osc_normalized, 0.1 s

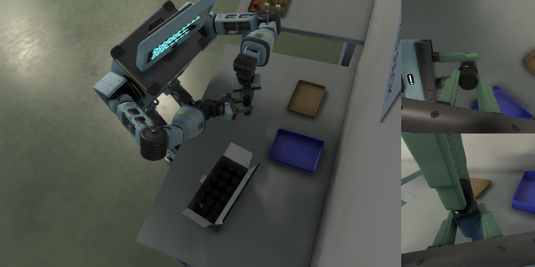R 482 103 914, 55 79 -27, 82 -57 0, 36. L 477 97 968, 0 0 -100, 73 69 0, 29. Base. Camera 991 -537 2136, -41 29 -86, 75 65 -14

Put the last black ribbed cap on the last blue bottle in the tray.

[0.000, 0.000, 0.000, 0.000, 0.000, 0.000, 0.40, 0.001, 0.001, -0.002, 0.001, 0.001, -0.019, 0.53, 0.000, 0.000, 0.000]
